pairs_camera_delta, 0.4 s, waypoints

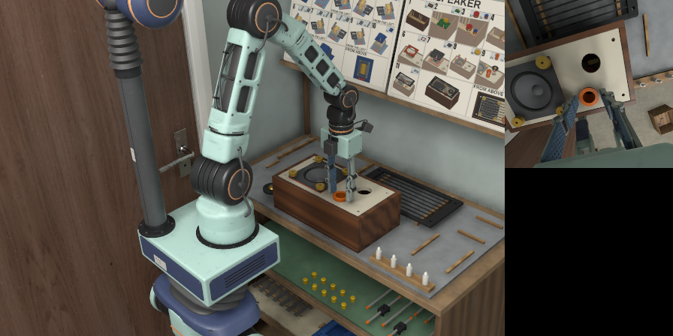R 241 57 1725, 7 86 51, 66 34 -67, 52. Base. Camera 1090, -7 -86 -51

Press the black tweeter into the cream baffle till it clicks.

position x=-16 y=-37 z=-6 rotation rx=-0.2 ry=-3.5 rz=-2.1 | base forward=+0 left=+0 turn_left=+0.0
